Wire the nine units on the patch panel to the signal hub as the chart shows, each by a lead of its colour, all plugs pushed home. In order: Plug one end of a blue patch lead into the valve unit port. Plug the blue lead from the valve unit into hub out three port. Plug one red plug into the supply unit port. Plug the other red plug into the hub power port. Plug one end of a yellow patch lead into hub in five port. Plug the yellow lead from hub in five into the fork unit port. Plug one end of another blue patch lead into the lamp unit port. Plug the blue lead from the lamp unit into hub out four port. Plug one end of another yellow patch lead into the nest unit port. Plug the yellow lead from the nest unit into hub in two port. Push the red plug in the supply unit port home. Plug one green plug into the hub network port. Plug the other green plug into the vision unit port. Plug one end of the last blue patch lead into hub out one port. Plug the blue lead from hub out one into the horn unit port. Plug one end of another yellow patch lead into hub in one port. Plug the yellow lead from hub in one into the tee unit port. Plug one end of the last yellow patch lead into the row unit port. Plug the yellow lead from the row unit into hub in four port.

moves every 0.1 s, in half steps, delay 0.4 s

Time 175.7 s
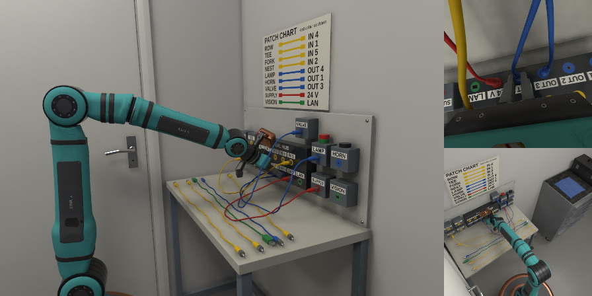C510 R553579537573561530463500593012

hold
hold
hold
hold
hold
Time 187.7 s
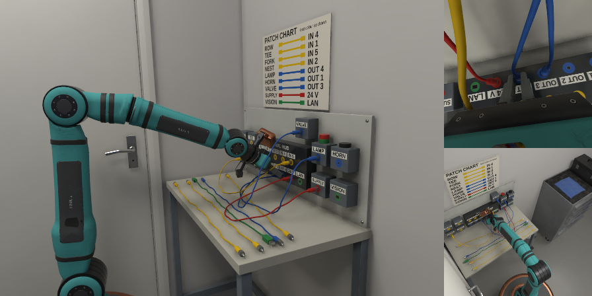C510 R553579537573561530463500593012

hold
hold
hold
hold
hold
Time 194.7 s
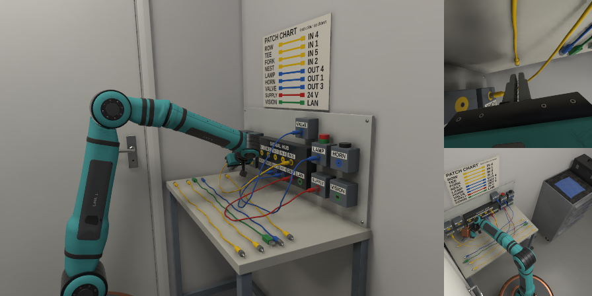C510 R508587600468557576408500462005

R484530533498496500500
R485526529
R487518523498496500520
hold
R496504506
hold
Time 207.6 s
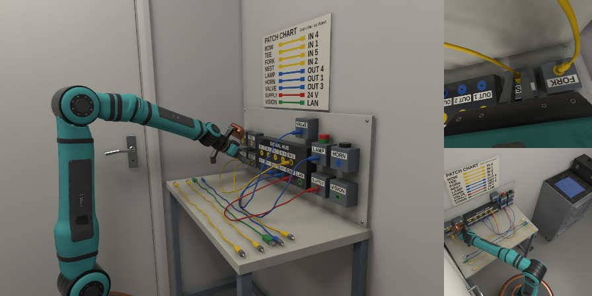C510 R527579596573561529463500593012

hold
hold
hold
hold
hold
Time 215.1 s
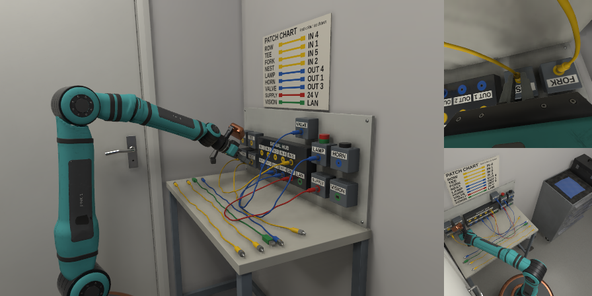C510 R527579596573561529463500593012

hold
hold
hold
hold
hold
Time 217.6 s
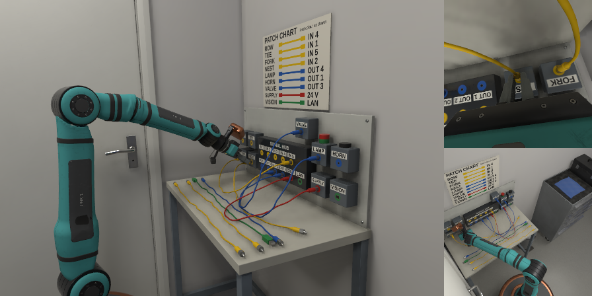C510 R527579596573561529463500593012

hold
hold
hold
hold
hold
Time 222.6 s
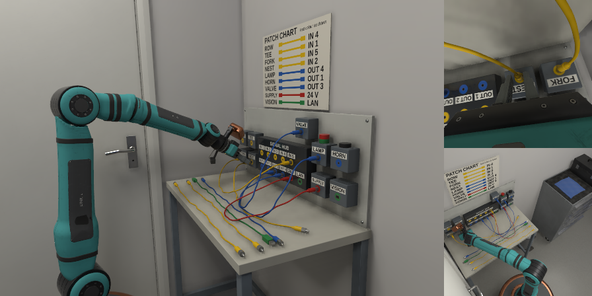C510 R527579596574561529464500593022

R482382459500506500500
R493364446500510500500
R501360438500512500500
R505356432500514498500
R510360424500514498500
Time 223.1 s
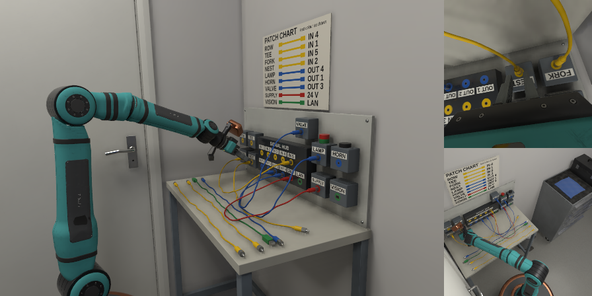C510 R525571594574561528464500593022

R510368410500514498500
R513382397500514498500
R516400381500516498500
R519418367500516498519
R519436355500518498500
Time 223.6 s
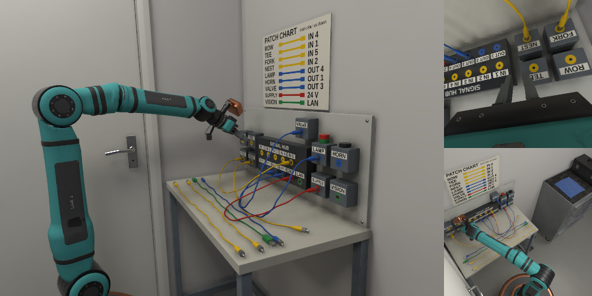C510 R525546582576561523471500596022

R519454349500518498500
R520470345500518498500
R520482343498518498500
R520492341498516498500
R520494341498516498500
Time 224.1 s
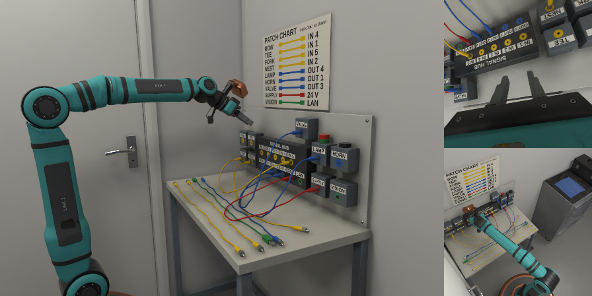C510 R529529559578560515481500598041

R520498341500516498500
R522498341500516498500
R522500341500516498500
R520498341498514498500
R520498341498514498500
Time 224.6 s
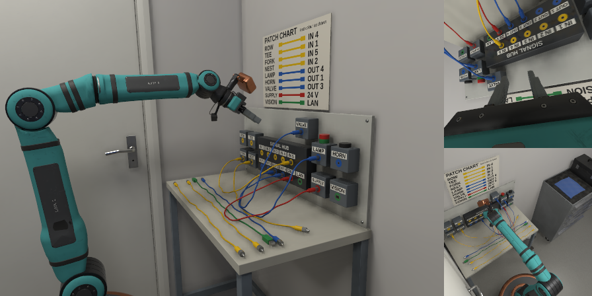C510 R533526530580560507491500600041

R520500341498514498500
R520504341498516498500
R520514341500518498500
R520530347498520498500
R519550353498520498500
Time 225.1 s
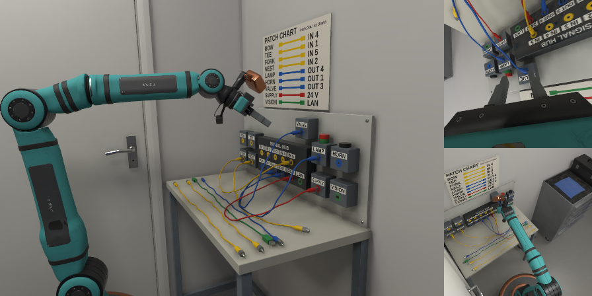C510 R538526501581559500500500600041

R516578371
R513602391
R508624416
R505638440
R500646462500502500500
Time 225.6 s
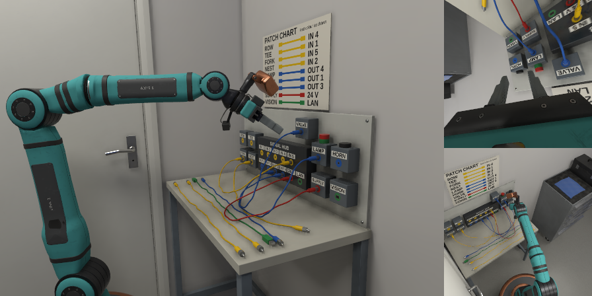C510 R543531473581558491510500599041

R499650480
R496652490
R496650496
R496636498
R496612500
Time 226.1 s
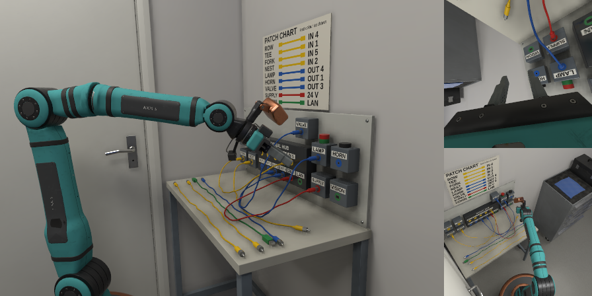C510 R545554459581558489513500599041

R496582500
R496556502
R496536500
R496520500
hold
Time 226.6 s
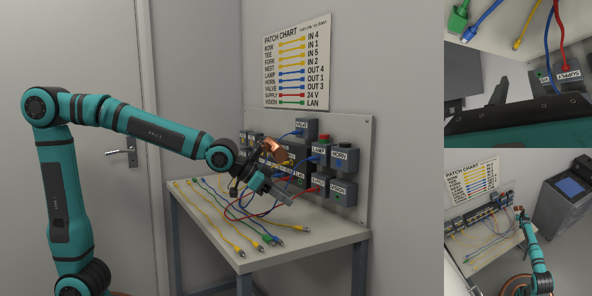C510 R545580458581558489513500599041

hold
hold
hold
hold
hold
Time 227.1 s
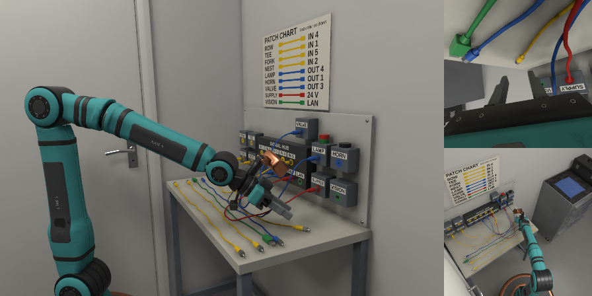C510 R544587458581558489513500599041

hold
hold
hold
hold
hold
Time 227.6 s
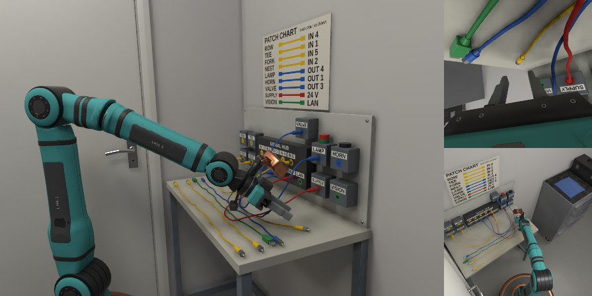C510 R544587458581558489513500599041

hold
hold
hold
hold
hold
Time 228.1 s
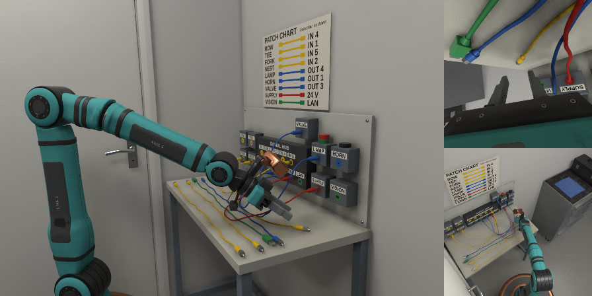C510 R544587458581558489513500599041

hold
hold
hold
hold
hold
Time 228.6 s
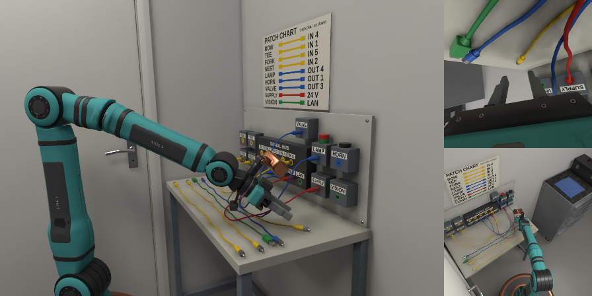C510 R544587458581558489513500599041

hold
hold
hold
hold
hold
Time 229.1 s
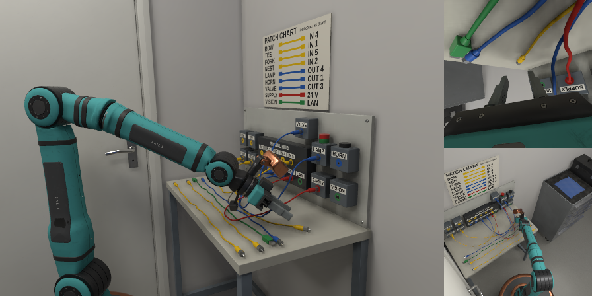C510 R544587458581558489513500599041

hold
hold
hold
hold
hold
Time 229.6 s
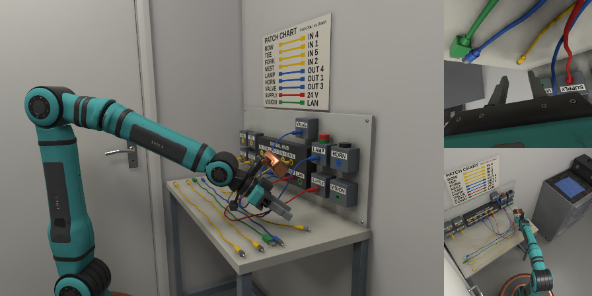C510 R544587458581558489513500599041

hold
hold
hold
hold
hold
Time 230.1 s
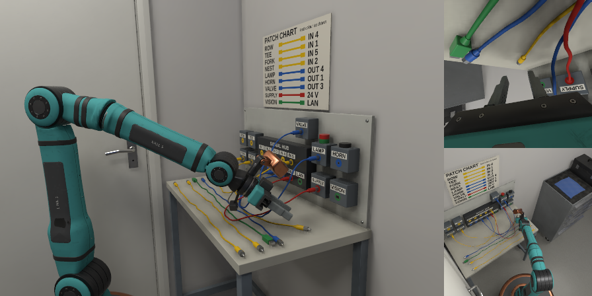C510 R544587458581558489513500599041

hold
hold
hold
hold
hold
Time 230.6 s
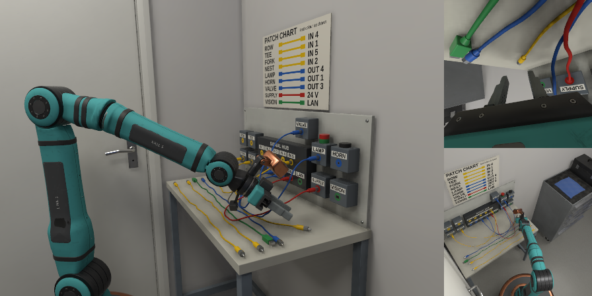C510 R544587458581558489513500599041

hold
hold
hold
hold
hold
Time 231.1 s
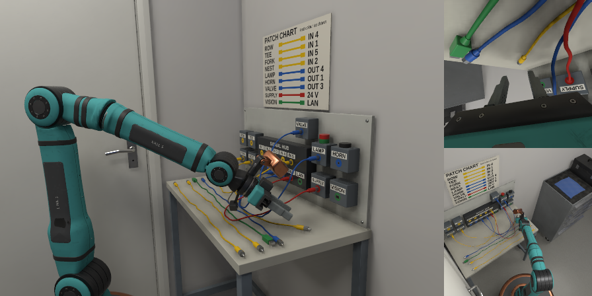C510 R544587458581558489513500599041

hold
hold
hold
hold
hold
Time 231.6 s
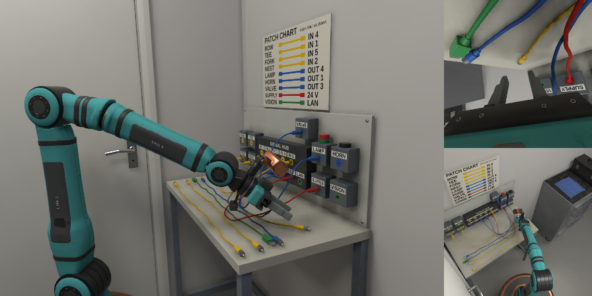C510 R544587458581558489513500599041

hold
hold
hold
hold
hold
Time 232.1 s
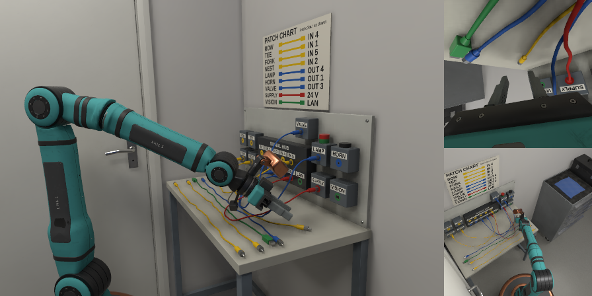C510 R544587458581558489513500599041

hold
hold
hold
hold
hold
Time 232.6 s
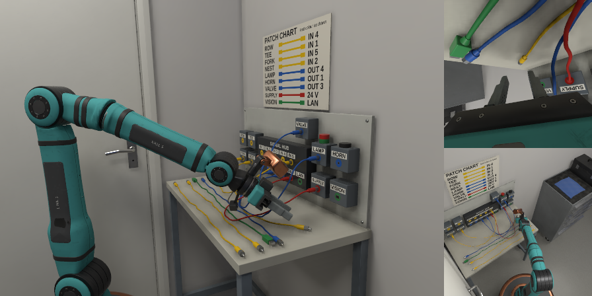C510 R544587458581558489513500599041

hold
hold
hold
hold
hold
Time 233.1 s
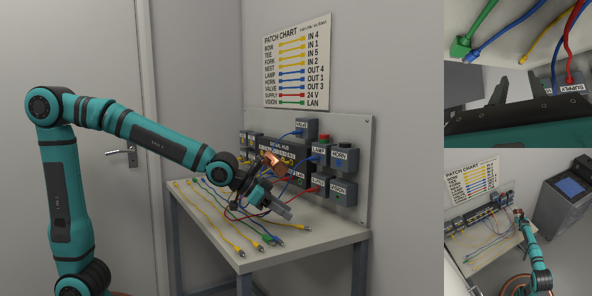C510 R544587458581558489513500599041

hold
hold
hold
hold
hold
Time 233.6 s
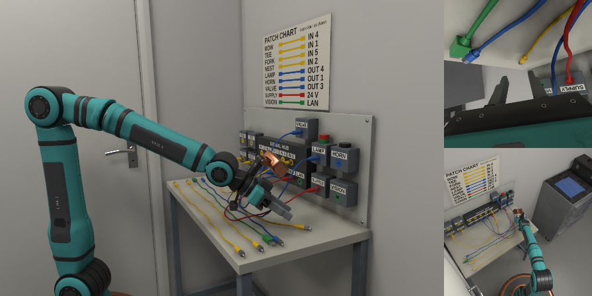C510 R544587458581558489513500599041

hold
hold
hold
hold
hold
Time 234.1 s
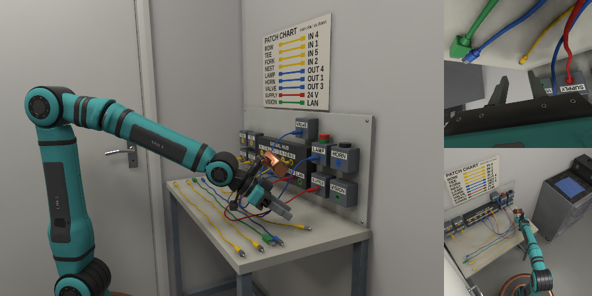C510 R544587458581558489513500599041

hold
hold
hold
hold
hold
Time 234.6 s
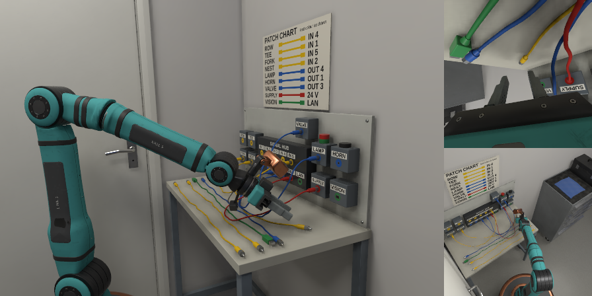C510 R544587458581558489513500599041

hold
hold
hold
hold
hold
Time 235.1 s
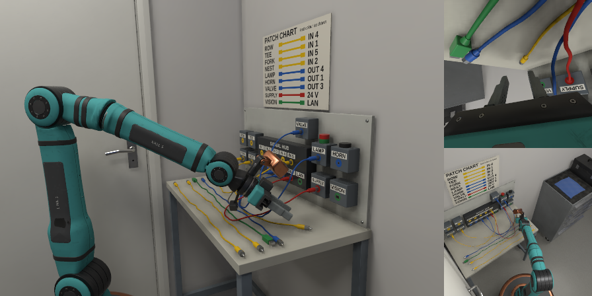C510 R544587458581558489513500599041

R498498502500500500466
hold
hold
hold
hold
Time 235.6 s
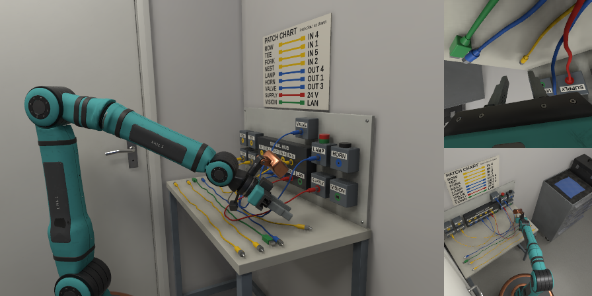C510 R544587458581558489513500599041

hold
R502500498500502500500
R512504493500508500500
R525510489500514500500
R533514490500520500500
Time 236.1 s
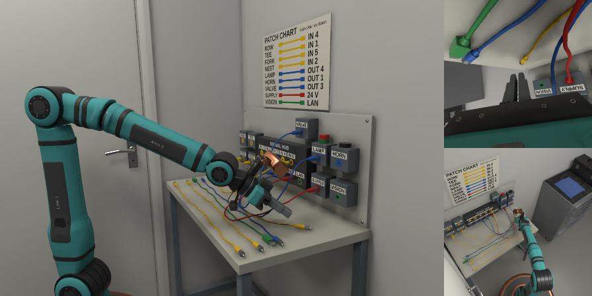C510 R544587459581558489513500599005

R538518494500522500500
R540522500500522500500
R534520510500516498500
R525520517500510498535
R513512519
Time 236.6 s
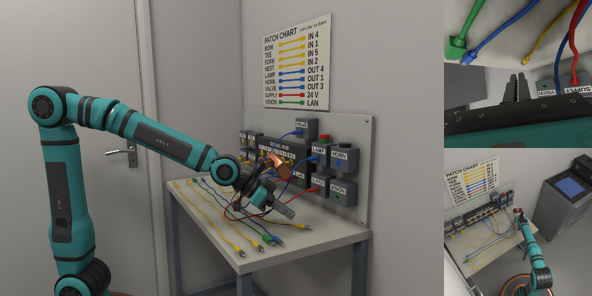C510 R548589457579559484520500598005

hold
hold
hold
R502502508
R503508516
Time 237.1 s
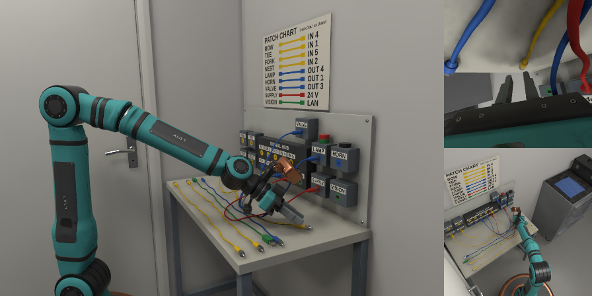C510 R554593459578558477528500596040

R505514520
R503520518
R501520512
R498518506
hold
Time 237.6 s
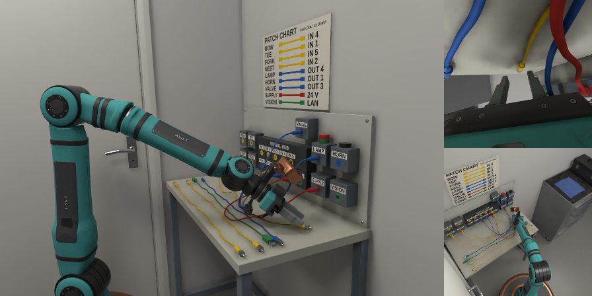C510 R554594461578558477528500596039

hold
hold
hold
R498498500500500500461
hold
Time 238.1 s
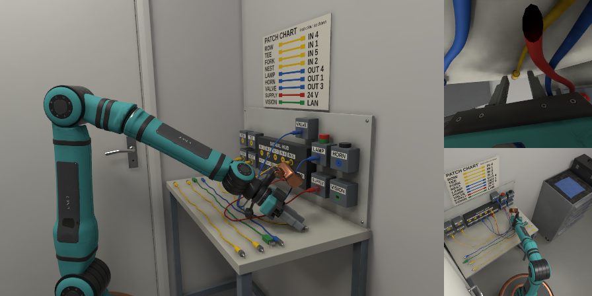C510 R555598463578558477528500596039

hold
hold
hold
hold
hold
